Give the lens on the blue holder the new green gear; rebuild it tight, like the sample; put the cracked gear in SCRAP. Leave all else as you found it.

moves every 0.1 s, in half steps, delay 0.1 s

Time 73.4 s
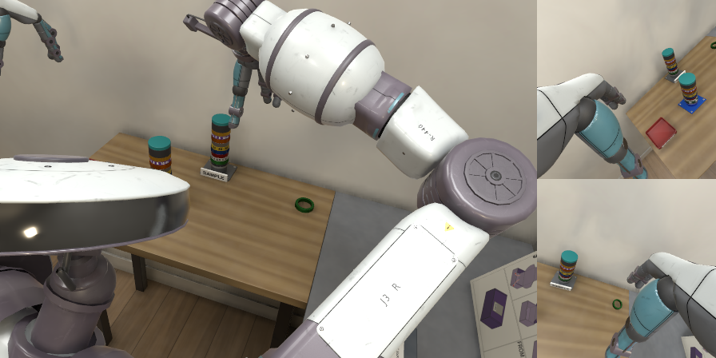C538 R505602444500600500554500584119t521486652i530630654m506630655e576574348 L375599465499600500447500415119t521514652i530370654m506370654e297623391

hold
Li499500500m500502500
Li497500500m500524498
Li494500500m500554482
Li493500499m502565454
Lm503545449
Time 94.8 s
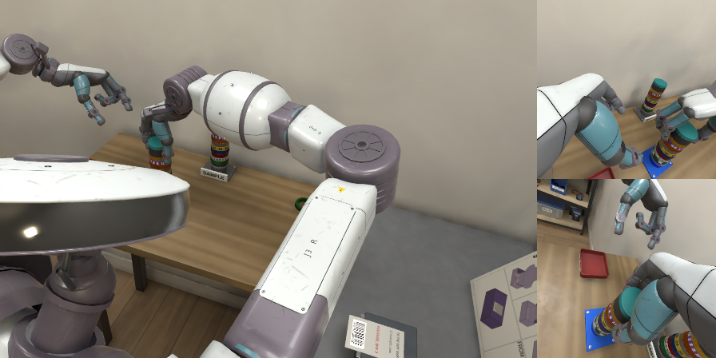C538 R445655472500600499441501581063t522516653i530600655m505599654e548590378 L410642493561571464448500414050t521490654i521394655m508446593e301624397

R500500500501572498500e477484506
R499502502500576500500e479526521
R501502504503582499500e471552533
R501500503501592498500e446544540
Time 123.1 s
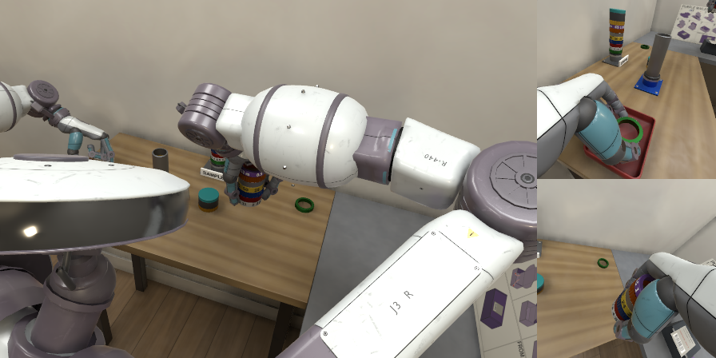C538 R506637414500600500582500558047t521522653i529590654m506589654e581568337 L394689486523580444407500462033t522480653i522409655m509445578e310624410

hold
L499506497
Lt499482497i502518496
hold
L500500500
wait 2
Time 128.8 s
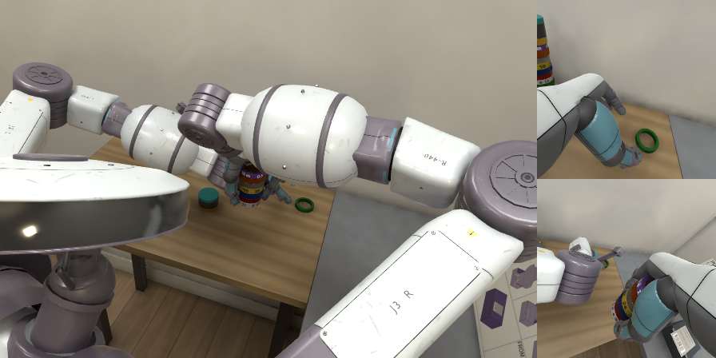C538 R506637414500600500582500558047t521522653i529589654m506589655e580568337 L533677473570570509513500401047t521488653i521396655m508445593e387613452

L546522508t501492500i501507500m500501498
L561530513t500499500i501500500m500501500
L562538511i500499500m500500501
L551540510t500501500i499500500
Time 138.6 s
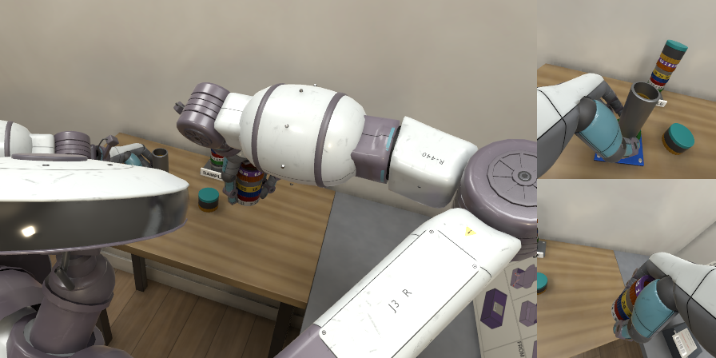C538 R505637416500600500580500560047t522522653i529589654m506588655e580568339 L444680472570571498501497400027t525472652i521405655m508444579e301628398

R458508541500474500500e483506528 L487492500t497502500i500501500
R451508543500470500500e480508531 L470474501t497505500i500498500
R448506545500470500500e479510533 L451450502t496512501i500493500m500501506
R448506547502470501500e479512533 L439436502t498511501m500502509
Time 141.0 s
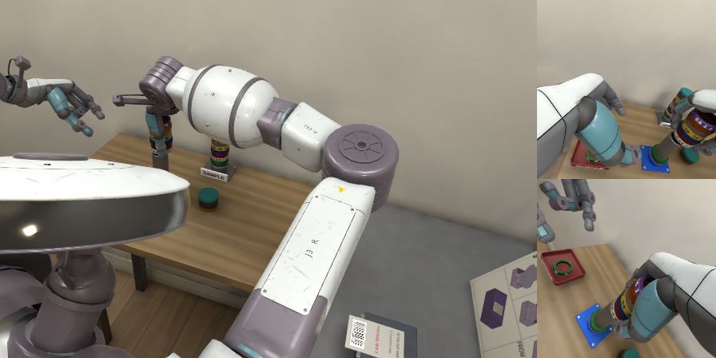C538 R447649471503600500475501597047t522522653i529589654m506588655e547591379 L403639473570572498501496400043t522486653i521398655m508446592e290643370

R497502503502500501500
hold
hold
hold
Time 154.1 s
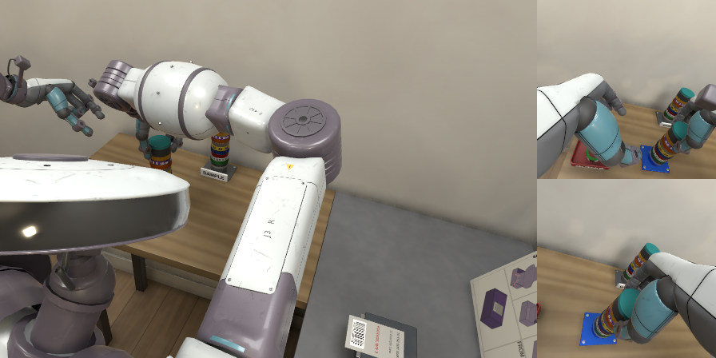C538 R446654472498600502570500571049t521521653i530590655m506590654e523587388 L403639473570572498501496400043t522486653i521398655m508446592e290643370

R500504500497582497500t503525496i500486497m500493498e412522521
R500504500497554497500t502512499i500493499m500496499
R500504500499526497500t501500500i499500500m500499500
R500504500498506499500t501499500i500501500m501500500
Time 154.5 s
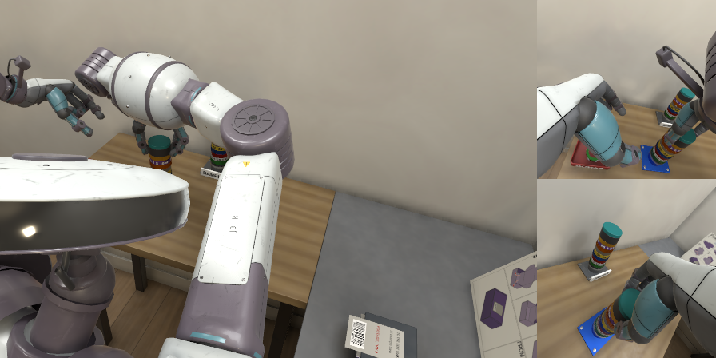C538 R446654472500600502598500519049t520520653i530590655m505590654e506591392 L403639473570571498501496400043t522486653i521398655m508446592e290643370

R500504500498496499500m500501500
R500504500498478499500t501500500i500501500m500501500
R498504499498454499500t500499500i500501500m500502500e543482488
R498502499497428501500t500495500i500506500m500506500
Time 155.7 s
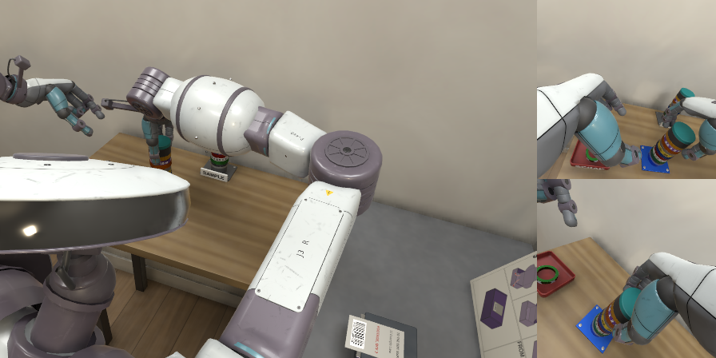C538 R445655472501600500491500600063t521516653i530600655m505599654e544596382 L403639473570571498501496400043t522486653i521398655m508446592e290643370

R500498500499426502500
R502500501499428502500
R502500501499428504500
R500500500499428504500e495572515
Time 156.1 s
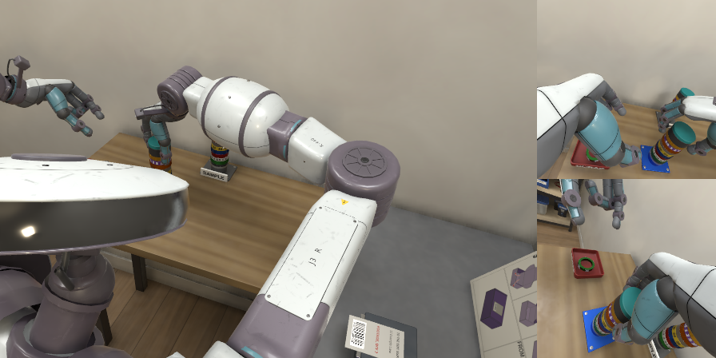C538 R446655471501600500439500579062t521517653i530600655m505599654e551600380 L403639473570571498501496400043t522486653i521398655m508446592e290643369

R500500500499426502500
R498500499500424500500
R500502500497426501500t500503500i500497500m501497500e449534528
R500502500497430501500t500505500i500495500m501495500e446490525
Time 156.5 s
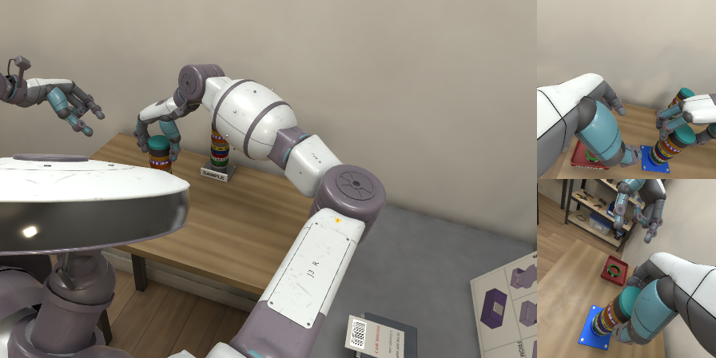C538 R446655471500600501407500536062t521517653i530599655m505599654e547615384 L403639473570571498501496400043t522486653i521398655m508446592e290643370

R500498500498446499500t500505500i500495500m500495500e452472519
R499498497498472499500t500499500i500495500m500495500
R498496499i500494500m500495500
Rt500499500i500500499m500495500
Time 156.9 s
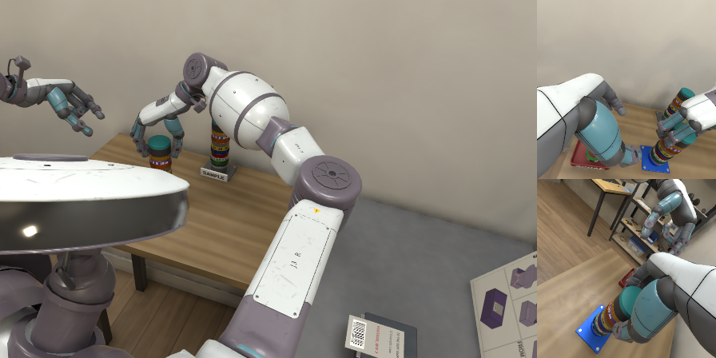C538 R446655471500600500400500498054t521519653i530594655m506594654e539613388 L403639473570571498501496400043t522486653i521398655m508446592e290643370

Rt500501500i500498500m499500500
R502500501500512500500t501510499i500493499m500498499
R502500501500538500500t501520497i499487498m500495498e538472480
R502500501500560500500t502526496i499483497m501492498
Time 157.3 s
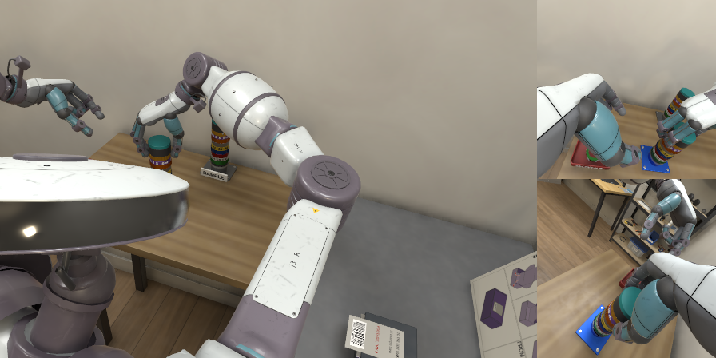C538 R446655471500600500400500501052t521519653i530592655m505591654e539613387 L403639473570571498501496400043t522486653i521398655m508446592e290643370

R502498501500570500500
R502498501502574501500i499483496e537426468 Le500502500
R500500500502572501500t502523495
R500500500502570501500e501396471
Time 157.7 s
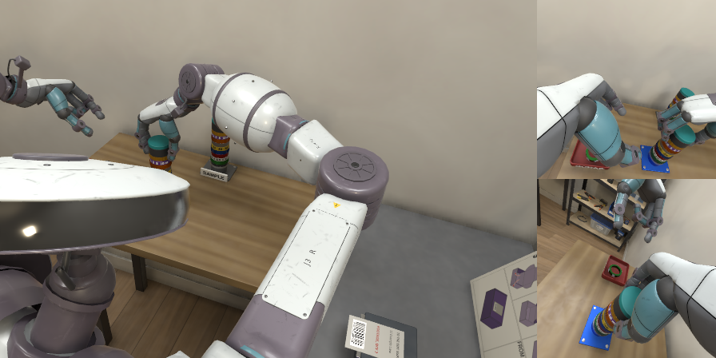C538 R446655472500600499412500548050t521521653i530592655m506591654e548601381 L403639473570571498501496400043t522486653i521398655m508446592e290643370

R502500501500568500500
R502500501501566498500
R504500501501566498500e460418486
R502500501501566498500e467460498
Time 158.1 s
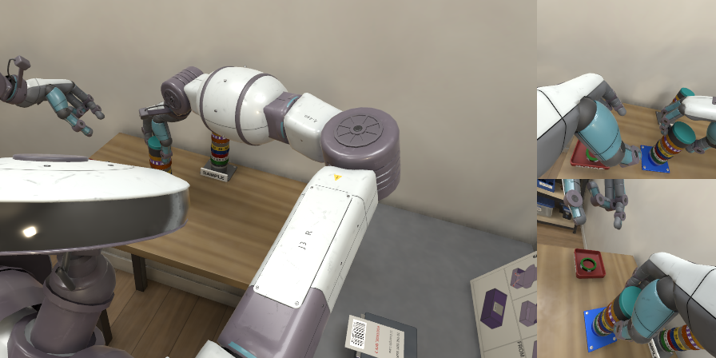C538 R446655472500600499447500585049t521521653i530592654m506591654e545580376 L403639473570571498501496400043t522486653i521398655m508446592e290643370

R502500501501568498500e477502512
R504500501501580498500e477538528
R503500503501594498500e463568545
R503498503501602498500e442572551
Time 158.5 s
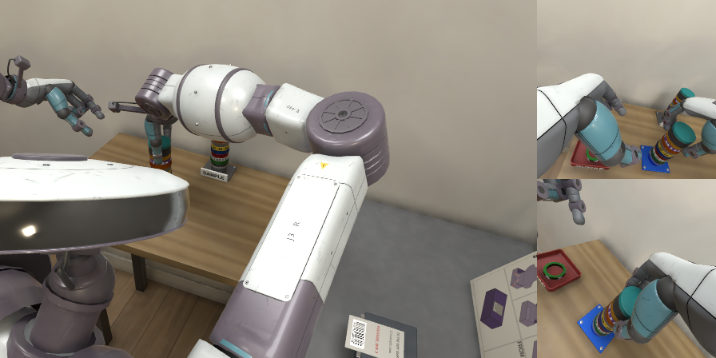C538 R446655472499600499497501600049t522521653i530592654m506590654e539578378 L403639473570571498501496400043t522486653i521398655m508446592e290643370

R502498501499602496500
R502498501499604496500
R502498501499608496500
R504498499499602496500e393512527
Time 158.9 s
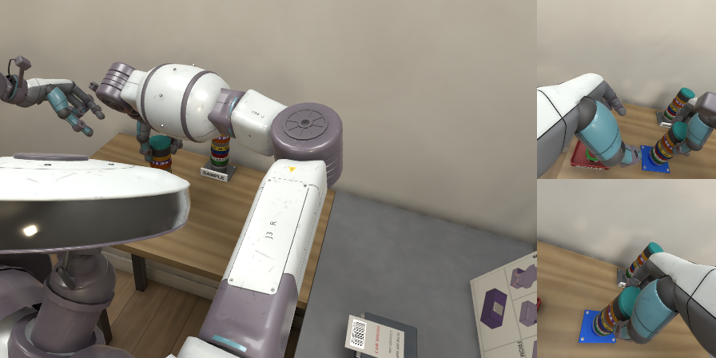C538 R446655472498600500567501574049t522521653i530591654m506590654e524588388 L403639473570571498501496400043t522486653i521398655m508446592e290643370

R503498499499584496500
R503498499499560497500t500514498i500491498m500497499
R502498501499532497500t500501500i500499500m500499500
Rt501500500i500501500m500501500
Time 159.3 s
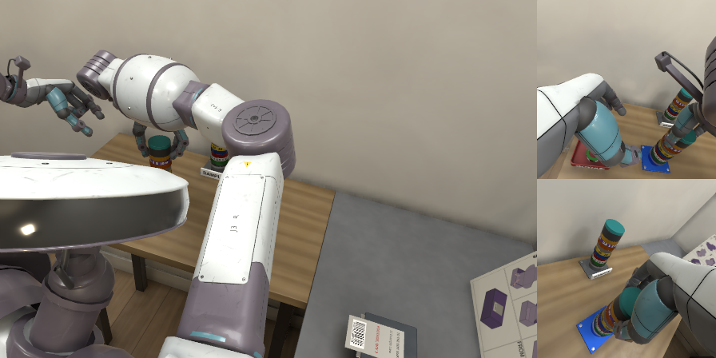C538 R446655472499600500598501521050t521520653i530591654m506590654e507592392 L403639473570571498501496400043t522486653i521398655m508446592e290643370

R503498499500498500500t501500500
R501498498500482500500t501501500i500501500m500501500
R500498500500458500500t501500500i500501500m500502500e534480492
R499500502500432500500t500497500i500505500m500505500
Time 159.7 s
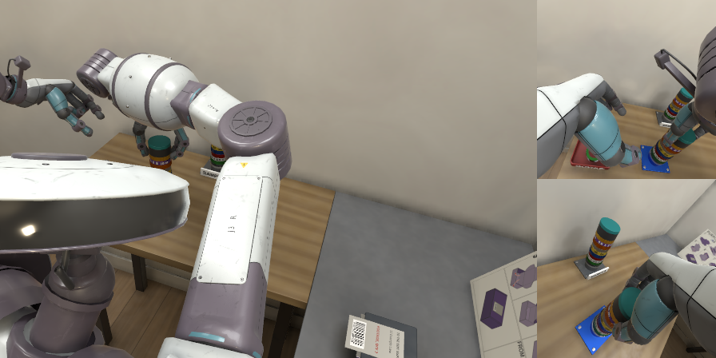C538 R447655472500600500598500521054t522518653i530593654m506591654e506592392 L403639473570571498501496400043t522486653i521398655m508446592e290643370

R500500500499410502500t499496500i500506500m500507500e596502482
R498500499499394502500m500506500
R500500500499388502500t499500500
R499500497501390503500t500502500
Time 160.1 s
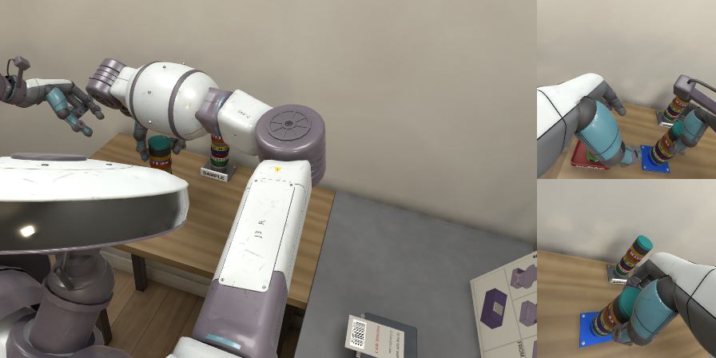C538 R446655472501600499567500575063t522514653i530598654m506598654e524591389 L403639473570571498501496400043t522486653i521398655m508446592e290643370

R499500497501392504500e604536468
R499500497501398504500e582512467
R501500498501410504500e556480467
R499500497499420504500e541494477
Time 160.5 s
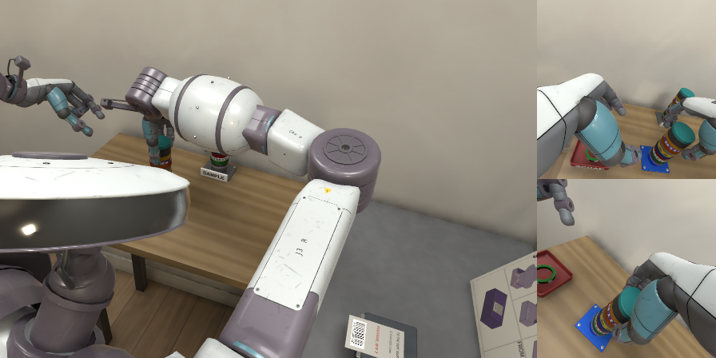C538 R446655472501600500493500600062t522516653i530599654m506599654e544595382 L403639473570571498501496400043t522486653i521398655m508446592e290642369

R498496499499426504500
R500498500499428504500
R502502501499428504500e515572507
R500502500499428504500
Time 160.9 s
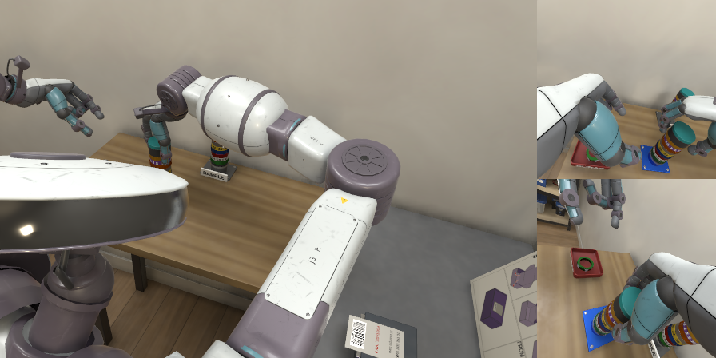C538 R446655471501600500440501580062t522516653i530599654m506599654e551600380 L403639473570571498501496400043t522486653i521398655m508446592e290642369

R499500497499426502500
R499500497499424502500e464564527
R500500500499424502500t500503500i500497500m500497500e454538527
R498502499497428501500t500505500i500495500m500495500e446498525
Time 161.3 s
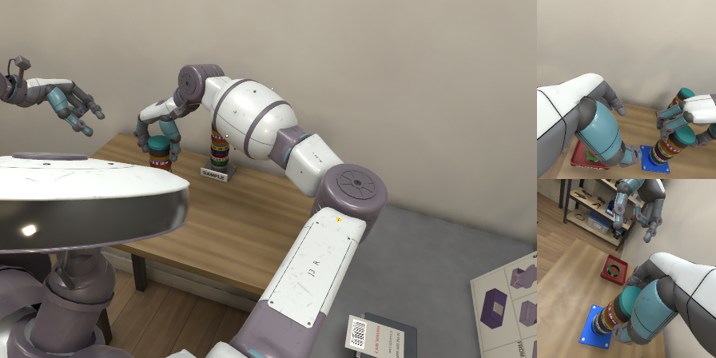C538 R446655471500600501407500537062t522516653i530599654m506599654e548614383 L403639473570571498501496400043t522486653i521398655m508446592e290643370

R498500499497444501500t500505500i500495500e449474522
R498496499500470500500t500504500i500495500m500495500
Rt500504500i500501500m500495500
Rt500499500m500499500
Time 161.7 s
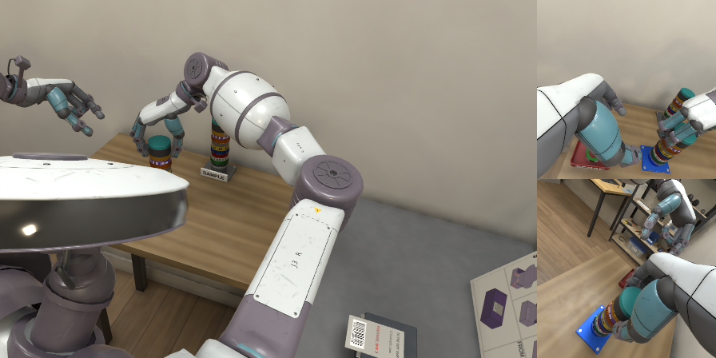C538 R446655471500600500400500498053t522520653i530594654m506594654e539613387 L403639473570571498501496400043t522486653i521398655m508446592e290643370

Rt500507499i500495499m500499499
R500500500498510499500t501517497i499488498m500495498
R500500500498536499500t501525495i499483497m500491498e533480483
R500500500500558500500
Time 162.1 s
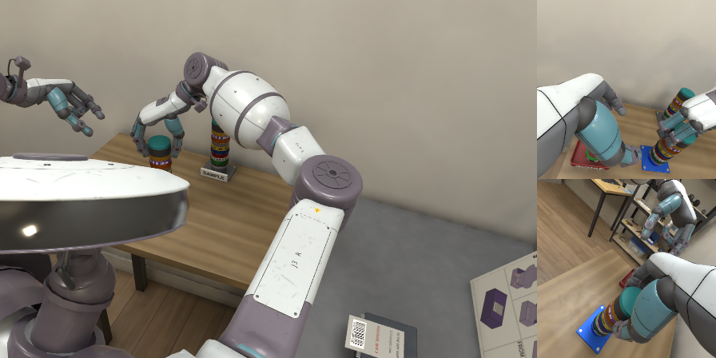C538 R446655471500600500400500501051t522522653i530593654m506593654e539612387 L403639473570571498501496400043t522486653i521398655m508446592e290643370

R500500500502570501500t502525495m501491498e547442471
R499500502502574501500i500484497m501491498
R499500502500572500500e520408469
R499500502500568500500
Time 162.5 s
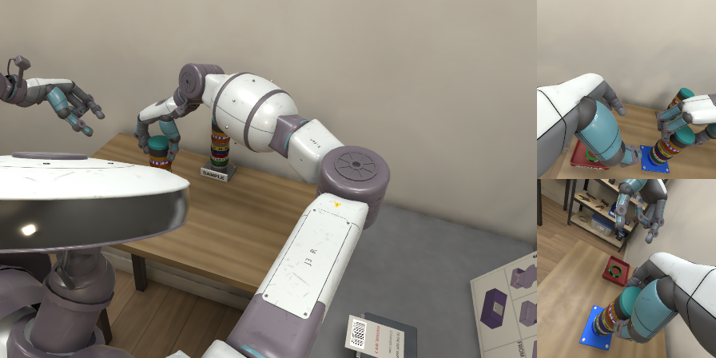C538 R446655471500600500412500547049t522523653i530592654m506592654e548601381 L403638473570571498501496400043t522486653i521398655m508446592e290642369

R501502503503566499500
R501502503503566499500e465396479
R501502503500566500500e455410484
R501502503500568500500e463454497
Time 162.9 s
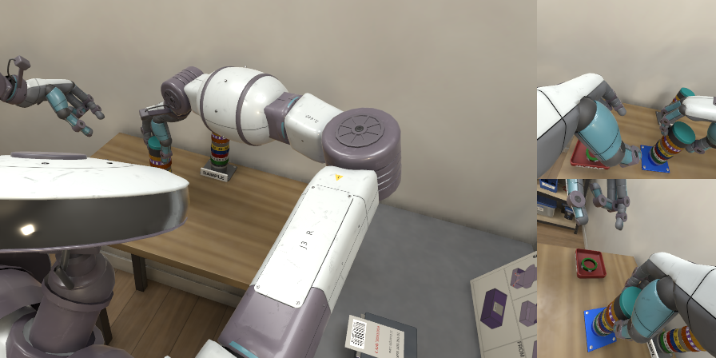C538 R446655471500600500446500584049t522522653i531592654m506592654e545579376 L403639473570571498501496400043t522486653i521398655m508446592e290643369

R501502503501568498500e475502513
R501502503501576498500e477534526
R501502504501592498500e463566545
R501502504501604498500e443578554
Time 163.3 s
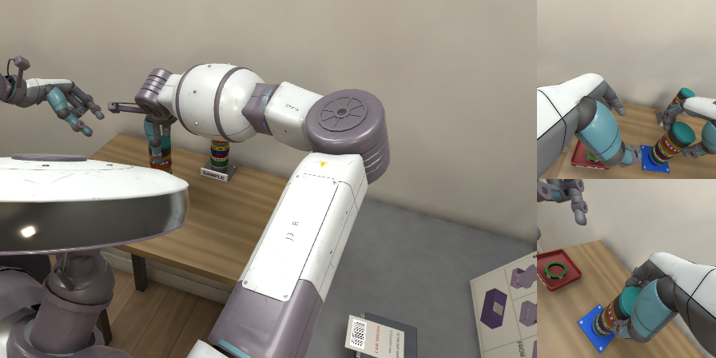C538 R446655472499600500495500600049t522522653i531592654m506592654e539577378 L403639473570571498501496400043t522486653i521398655m508446592e290643370

R503502503499606497500
R503502503499606497500e405542544
R501502503499608497500
R504502501499602497500e392518529
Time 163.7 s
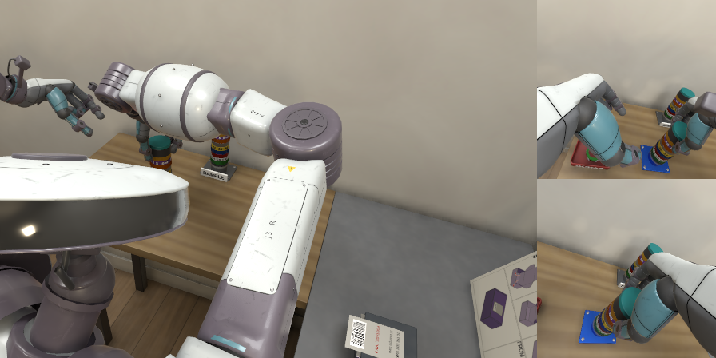C538 R446655472499600501567500574049t522522653i531591654m506591654e524589388 L403639473570571498501496400043t522486653i521398655m508446592e290643370

R502502501497586497500
R502502501497560497500t501515498i499493499m500496499
R502502501499530497500t500502500i500499500m500499500
Rt501500500i500501500m500501500
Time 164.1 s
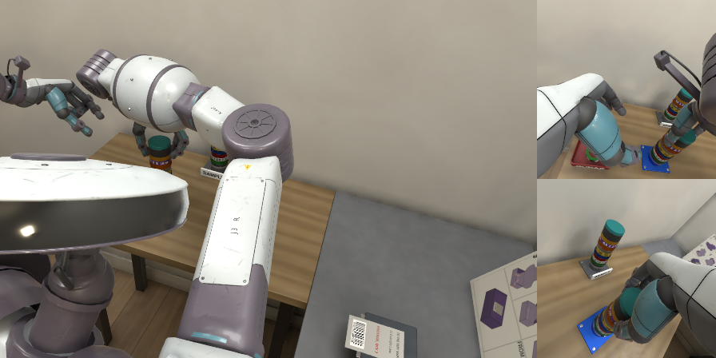C538 R446655472500600500598500521049t521521653i531590654m506591654e506594393 L403639473570571498501496400043t522486653i521398655m508446592e290643370

R502502501498498499500t501500500i500501500
R500502500497482501500t501501500i500502500m500501500
R500502500499460502500t501500500m500502500e538482491
R500500500500434500500t500497500i500505500m500505500
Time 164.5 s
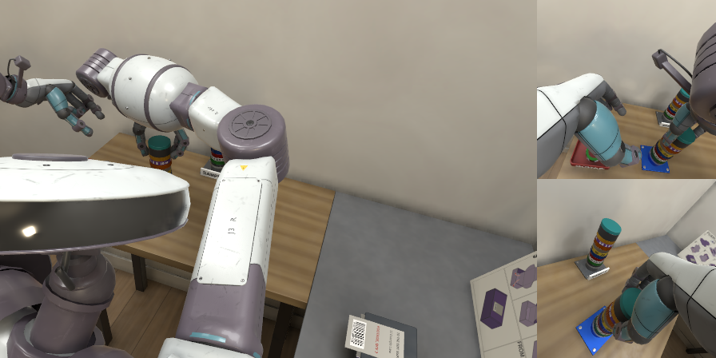C538 R446655472500600500598500522053t522519653i531592654m506592654e506594393 L403639473570571498501496400043t522486653i521398655m508446592e290643370

R499500497500410500500t500496500i500506500m500506500
R499500496499394502500i499505500e616518477
R499500496499388502500t499500500
R499500497501390504500
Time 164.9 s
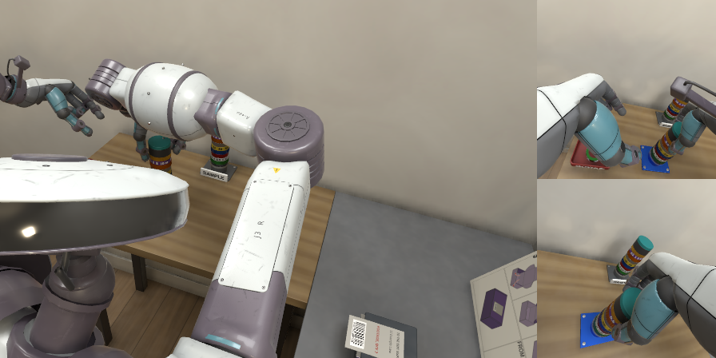C538 R446655472501600499567500575063t522515653i531598654m506598654e524593389 L403638473570571498501496400043t522486653i521398655m508446592e290643370

R499500497501392504500t500502500e605534466
R499500497499398504500t500501500e582508465 Le500502500
R499498497499408504500e557474465
R501498498501418504500e540474473
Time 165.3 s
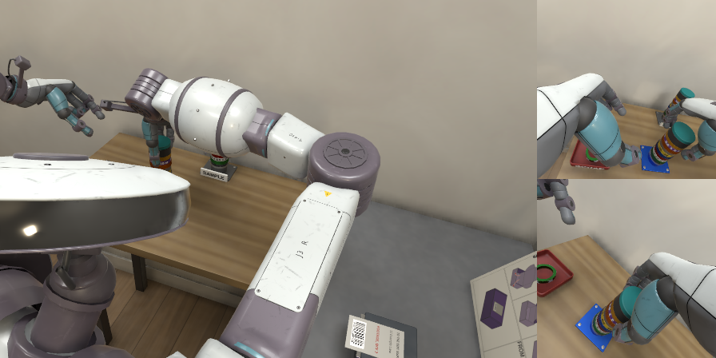C538 R446656472501600499493501600062t521516653i530599654m506599654e544597382 L403639473570571498501496400043t522486653i521398655m508446592e290643370

R501498498501424504500e528500486
R500498500499428504500 Le497494497
R502498501499430504500
R502498501499430504500
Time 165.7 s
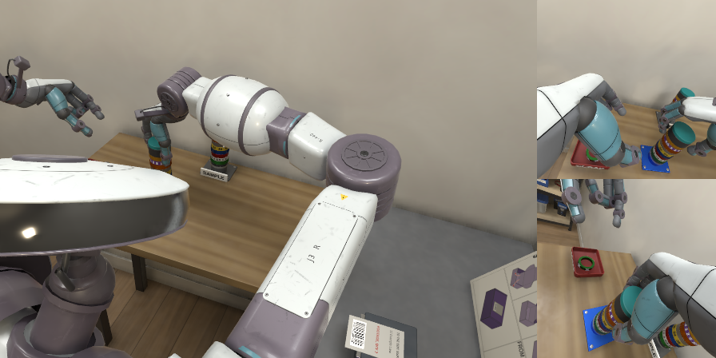C538 R446655471501600500439501580062t521516653i530599654m506599654e550597379 L403639473570571498501496400043t522486653i521398655m508446592e290643369

R500502500499428502500e485574521
R498500499497426501500
R498498499497428501500t500503500i500498500m500498500e456546526
R498502499497430501500t500505500i500495500m500495500e449504524
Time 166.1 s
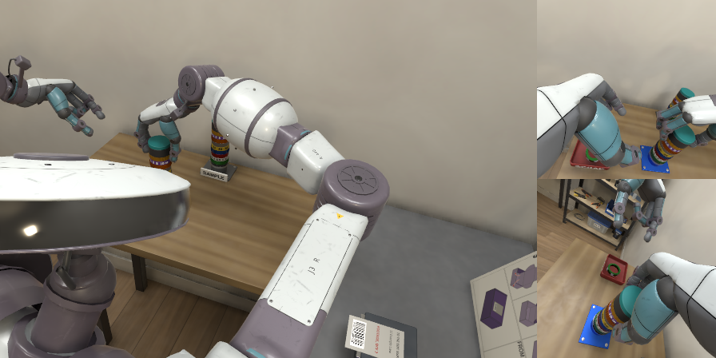C538 R446655471501600501407500538062t521516653i530599654m506599654e548612383 L403639473570571498501496400043t522486653i521398655m508446592e290642369

R500500500499442502500t500505500e449478524
R498496499500468500500t500505500i500496501m500496501
R498498499498490499500t500504500i500501500m500496500
Rt500499500m500495500
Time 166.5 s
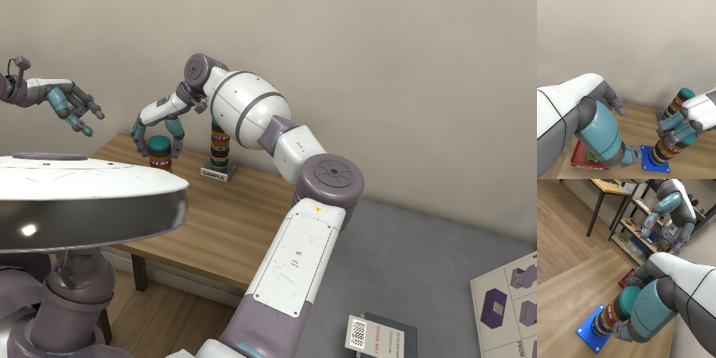C538 R446656471500600501400500499053t522520653i530595655m506594654e539612387 L403639473570571498501496400043t522486653i521398655m508446592e290642369

R500500500t500502500i500497500m500499500
R500500500500508500500t500512498i500490499m500496499
R500500500500532500500t501522496i500485498m500493498e530474484
R500500500500558500500t502526495i500484497m500492498
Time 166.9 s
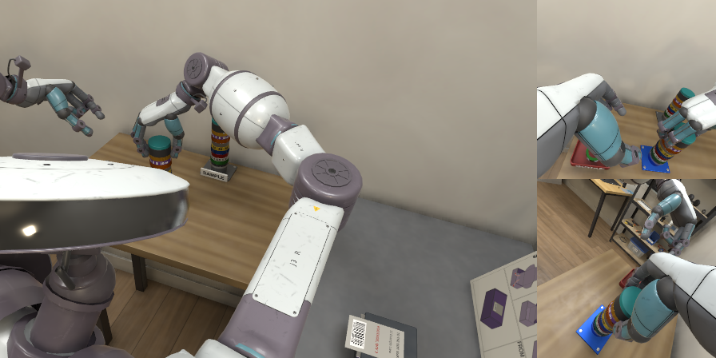C538 R446655471500600500400500500051t521521653i530593655m506592655e539612387 L403639473570571498501496400043t522486653i521398655m508446592e290642369

R501500498501570498500
R500500500500572500500t502526495i499483497m501491498e535426467
R500500500502572501500
R500500500502570501500
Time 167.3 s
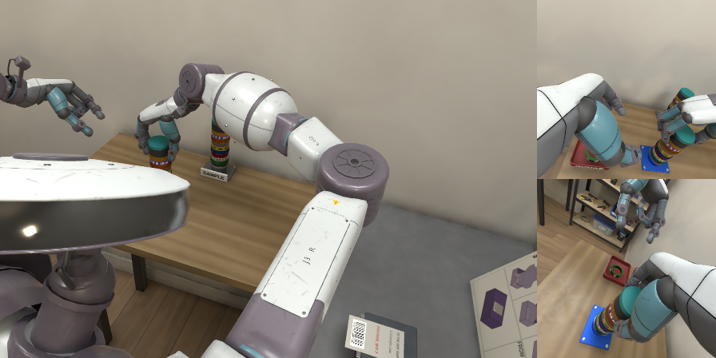C538 R446655471500600499411501546049t521523653i530592655m505592655e548599381 L403639473570571498501496400043t522486653i521398655m508446592e290642369

R500500500500568500500e479390473
R500500500500566500500
R500502500501564498500
R502502501501564498500e454440492
